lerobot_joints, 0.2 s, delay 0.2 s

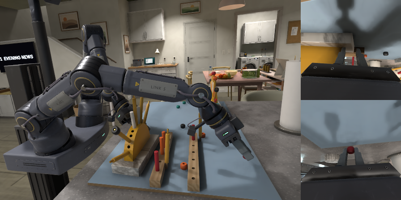R joints 4 61 10 45 -41 39 18, 796 -234 59, 62 -3 -78, 4 100 0, 20. L joints -60 44 -17 117 -109 25 132, 451 -87 55, 70 -21 -68, 26 97 -2, 30. Torso joints 527. Base. Camera 648 -762 361, -23 94 -25, 97 22 -7
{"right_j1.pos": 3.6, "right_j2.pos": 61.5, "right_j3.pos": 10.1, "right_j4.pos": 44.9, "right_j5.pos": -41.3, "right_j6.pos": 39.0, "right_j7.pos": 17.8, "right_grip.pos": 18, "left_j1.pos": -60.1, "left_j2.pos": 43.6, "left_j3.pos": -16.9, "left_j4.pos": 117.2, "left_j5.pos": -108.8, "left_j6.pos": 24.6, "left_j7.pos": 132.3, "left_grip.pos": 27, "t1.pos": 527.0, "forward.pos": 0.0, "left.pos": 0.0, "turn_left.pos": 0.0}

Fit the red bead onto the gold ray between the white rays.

{"right_j1.pos": -3.8, "right_j2.pos": 45.5, "right_j3.pos": 3.8, "right_j4.pos": 63.2, "right_j5.pos": -43.2, "right_j6.pos": 40.4, "right_j7.pos": 31.6, "right_grip.pos": 0, "left_j1.pos": -60.0, "left_j2.pos": 45.4, "left_j3.pos": -17.4, "left_j4.pos": 116.7, "left_j5.pos": -106.9, "left_j6.pos": 23.5, "left_j7.pos": 130.2, "left_grip.pos": 27, "t1.pos": 525.8, "forward.pos": 0.1, "left.pos": 0.1, "turn_left.pos": 0.0}
